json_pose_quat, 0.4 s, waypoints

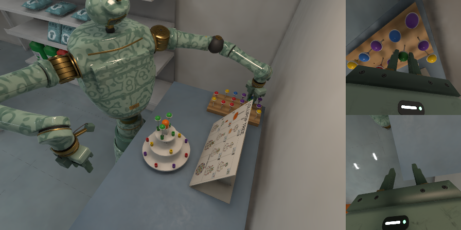R 428 -328 282, -1 2 -100, 84 54 0, 45. L 464 607 106, 2 -2 -100, 97 -24 2, 25. Base. Camera 856 -257 892, -54 39 -74, 58 81 1
{"right": {"position": [0.428, -0.328, 0.282], "rotation": [0.007, -0.478, -0.879, -0.005], "gripper": 0.045}, "left": {"position": [0.464, 0.607, 0.106], "rotation": [0.011, 0.789, 0.614, 0.001], "gripper": 0.025}, "base": [0.000, 0.000, 0.000]}

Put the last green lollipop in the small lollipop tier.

{"left": {"position": [0.458, 0.576, 0.178], "rotation": [0.007, 0.794, 0.607, 0.000], "gripper": 0.023}}
